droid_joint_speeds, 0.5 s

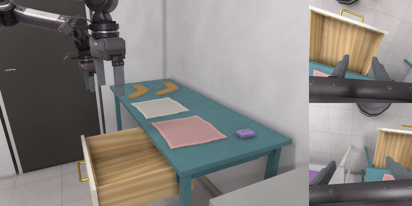R joints -26 146 47 104 -81 48 143, 450 -216 1228, 0 0 -100, 0 100 0, 110. L joints 132 36 -136 90 -70 33 138, 539 263 1094, 0 -2 -100, -2 100 -2, 50. Torso joints 777. Base. Camera 244 -749 1383, 51 79 -35, 84 -55 -3

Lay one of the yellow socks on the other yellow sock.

[0.00, 0.00, 0.00, 0.00, 0.00, 0.00, 0.00, 0.00, -0.51, 0.59, 0.20, 0.17, 0.07, -0.60, -0.23, 0.54, 0.002, 0.000, 0.000, 0.000]
